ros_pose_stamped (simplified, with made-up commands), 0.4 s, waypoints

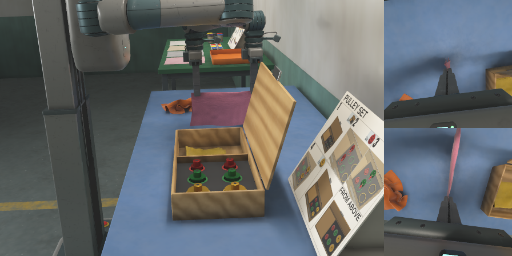R 383 -10 950, 1 0 -100, -1 -100 0, 3. L 599 -13 951, 0 0 -100, -1 -100 0, 2. Base. Camera 350 -1628 1379, 0 94 -33, 100 -2 -4
right_pose: {position: {x: 0.3827, y: -0.0101, z: 0.9504}, orientation: {x: 1.000, y: -0.006, z: 0.006, w: 0.001}}
right_gripper: {position: 0.0027}
left_pose: {position: {x: 0.5992, y: -0.0132, z: 0.9509}, orientation: {x: 1.000, y: -0.006, z: 0.001, w: 0.001}}
left_gripper: {position: 0.0021}
base: {forward: 0.0000, left: 0.0000, turn_left: 0.000}

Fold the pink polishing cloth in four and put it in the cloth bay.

right_pose: {position: {x: 0.3581, y: -0.0082, z: 0.9391}, orientation: {x: 1.000, y: -0.001, z: -0.002, w: 0.001}}
right_gripper: {position: 0.0058}
left_pose: {position: {x: 0.5742, y: -0.0087, z: 0.9394}, orientation: {x: 1.000, y: 0.000, z: -0.003, w: -0.002}}
left_gripper: {position: 0.0000}
base: {forward: 0.0000, left: 0.0001, turn_left: 0.000}
